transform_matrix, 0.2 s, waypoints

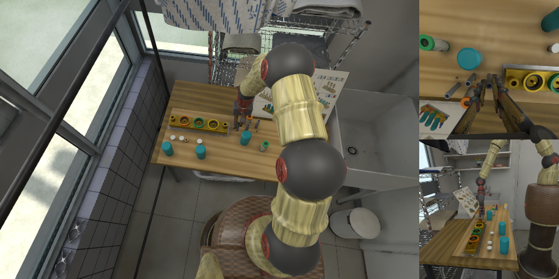R 618 62 112, 0 0 -100, 0 100 0, 15. Base. Camera 44 196 1070, 44 2 -90, 5 -100 0
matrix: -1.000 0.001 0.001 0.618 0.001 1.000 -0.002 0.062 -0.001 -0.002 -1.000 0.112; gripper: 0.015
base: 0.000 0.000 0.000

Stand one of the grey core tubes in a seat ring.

matrix: -1.000 0.000 -0.001 0.618 0.000 1.000 -0.001 0.072 0.001 -0.001 -1.000 0.152; gripper: 0.000
base: 0.001 0.001 0.000
